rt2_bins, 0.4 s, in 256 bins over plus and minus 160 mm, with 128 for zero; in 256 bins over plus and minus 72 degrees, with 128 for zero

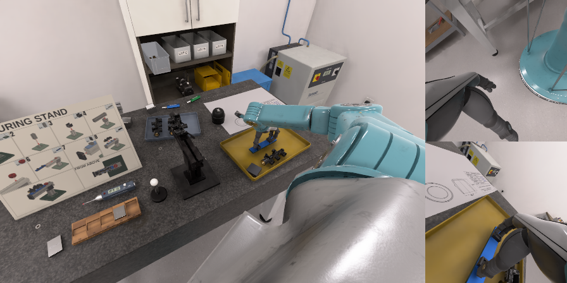R 316 -648 891, 0 0 -100, -26 -97 0, 79, tips 15 -2 125, 21 92 125, 4 93 125. L 9 325 582, -47 0 -88, -88 0 47, 96, tips 15 12 123, 21 -106 124, 4 -106 125. Base. Head -48 45. Camera 90 -61 1477, 47 -53 -71, -74 -67 0

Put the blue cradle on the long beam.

0 133 127 181 128 128 142 83 128 128 128 128 128 128 128 128 128 128 128 128 128 128 128 0 128 128 128 128 128 128 128 128 128 128 128 128 128 128
